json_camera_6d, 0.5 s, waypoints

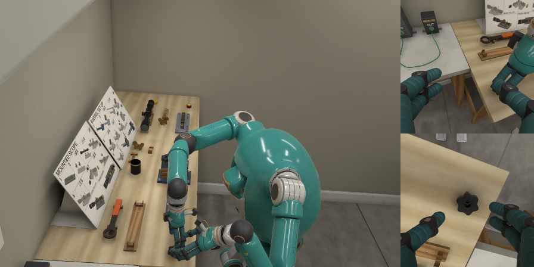R -95 395 1506, -6 86 51, 36 49 -79, 62, tips 0 -40 145, 12 39 147, -12 39 147. L -63 367 1329, -80 30 52, 36 -44 82, 72, tips 0 45 145, 12 -44 147, -12 -44 146. Base. Camera 1186, 7 -86 -50
{"right": {"position": [-0.095, 0.395, 1.506], "rotation": [0.930, -0.131, 0.342, 0.361, 0.493, -0.792], "gripper": 0.062, "thumb": [0.000, -0.040, 0.145], "index": [0.012, 0.039, 0.147], "middle": [-0.012, 0.039, 0.147]}, "left": {"position": [-0.063, 0.367, 1.329], "rotation": [-0.474, -0.845, -0.248, 0.362, -0.444, 0.820], "gripper": 0.072, "thumb": [0.000, 0.045, 0.145], "index": [0.012, -0.044, 0.147], "middle": [-0.012, -0.044, 0.146]}, "base": [0.000, 0.000, 0.000]}

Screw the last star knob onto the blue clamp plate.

{"right": {"position": [-0.101, 0.440, 1.531], "rotation": [0.924, -0.138, 0.357, 0.378, 0.481, -0.791], "gripper": 0.055, "thumb": [0.000, -0.035, 0.145], "index": [0.012, 0.035, 0.147], "middle": [-0.012, 0.035, 0.147]}, "left": {"position": [-0.063, 0.367, 1.329], "rotation": [-0.474, -0.845, -0.249, 0.362, -0.445, 0.819], "gripper": 0.072, "thumb": [0.000, 0.046, 0.145], "index": [0.012, -0.044, 0.147], "middle": [-0.012, -0.044, 0.146]}, "base": [0.000, 0.000, 0.000]}
